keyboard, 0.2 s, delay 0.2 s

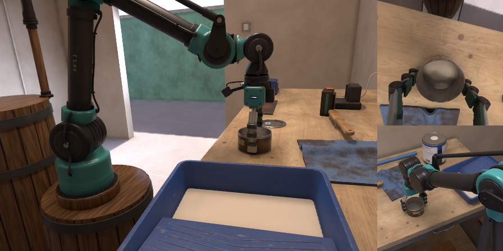R 172 284 721, 0 100 0, 37 0 93, 89. Camera 306, -2 30 95, 100 6 0

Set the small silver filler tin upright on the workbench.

> z27
